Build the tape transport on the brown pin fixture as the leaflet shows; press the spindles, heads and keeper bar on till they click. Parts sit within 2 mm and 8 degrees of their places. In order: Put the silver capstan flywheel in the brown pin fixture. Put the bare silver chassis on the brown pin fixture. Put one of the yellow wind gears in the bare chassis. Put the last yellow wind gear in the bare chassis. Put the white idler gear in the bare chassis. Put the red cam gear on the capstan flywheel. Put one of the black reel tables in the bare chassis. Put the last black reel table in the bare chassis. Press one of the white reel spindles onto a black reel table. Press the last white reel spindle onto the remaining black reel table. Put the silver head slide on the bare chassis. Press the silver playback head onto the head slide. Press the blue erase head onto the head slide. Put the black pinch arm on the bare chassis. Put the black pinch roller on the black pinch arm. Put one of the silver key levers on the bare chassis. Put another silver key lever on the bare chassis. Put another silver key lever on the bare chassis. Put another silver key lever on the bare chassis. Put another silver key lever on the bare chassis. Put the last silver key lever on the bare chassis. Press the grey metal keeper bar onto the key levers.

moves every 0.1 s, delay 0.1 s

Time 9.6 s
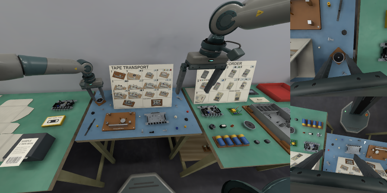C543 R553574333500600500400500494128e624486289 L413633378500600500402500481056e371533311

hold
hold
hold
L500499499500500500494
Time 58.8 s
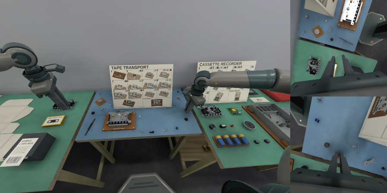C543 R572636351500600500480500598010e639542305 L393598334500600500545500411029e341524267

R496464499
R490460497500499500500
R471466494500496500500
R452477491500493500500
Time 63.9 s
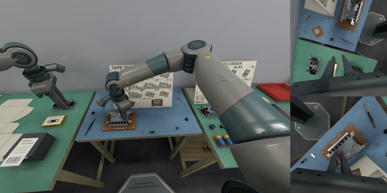C543 R466627334500600500434500575014e548536342 L394598334500600500545500411029e341524267

R524473501500506500503 L519525521
R545480501500513500504 L525533528
R563488501500519500500e560486498 L528539532e523503546
R572494501500521500500e568489495 L528540532e524505545
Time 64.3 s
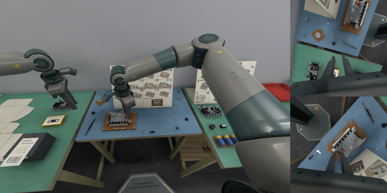C543 R479619334500600500444500583018e561530341 L401609343500600499545499411029e348524280

R575497501500522500500e570492491 L522539525
R575499500499523500504e573496487 L516536517
R575499501499523500500 L509530509
R576500501499523499500 L505525505
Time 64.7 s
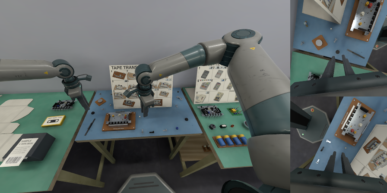C543 R504618335499600500468500595022e586527336 L407622350500600499545499411029e353527291

R576500501500522499500 L503521502
R576499501500522499504e572502468 L501520500
R576499501500523499500e571502463 L501518499e500515505
R576499501500523499500e569503458 L500516499
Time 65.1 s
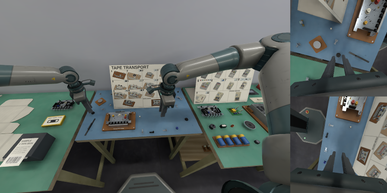C543 R527618335499600500491500600026e606528329 L408629351500600500545500411029e354530292

R576500501500523499500e566507454 L500511499
R575500501500522499503e562510451 L500505499
R569504500500520500500e553512452
R559510500500518499500
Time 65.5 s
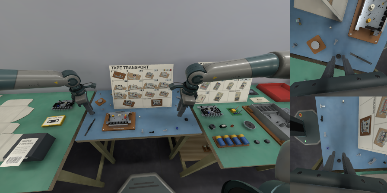C543 R553619336499600500519500598029e629530312 L408633351500600500545500411029e353534293

R541517500500512499500
R524521500500507499500
R511523500
R504522500
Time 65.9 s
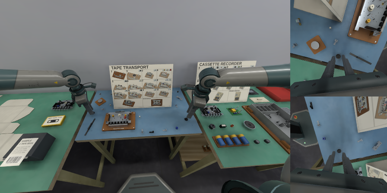C543 R567625336500600500533500595029e641536300 L407633351500600500545500411029e353533293

R501521499
R500518499500500500500
R500512499
R500506499
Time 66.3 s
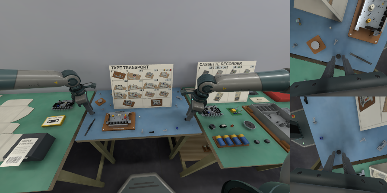C543 R568632336500600500533500594029e641539301 L408633351500600500545500411029e353533293

hold
hold
hold
L500503500
L500507500500500500495
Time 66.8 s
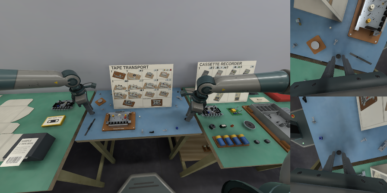C543 R568633336500600500533500594029e641540301 L408633351500600500545500411029e353534293

L501509500
L501508500
L500505500
hold
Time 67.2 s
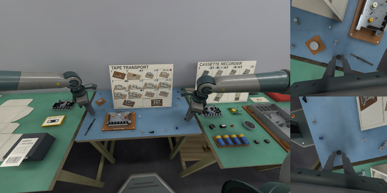C543 R568633336500600500533500594029e641540301 L408636351500600500545500411024e354535294

hold
hold
L500499498500500500476
hold
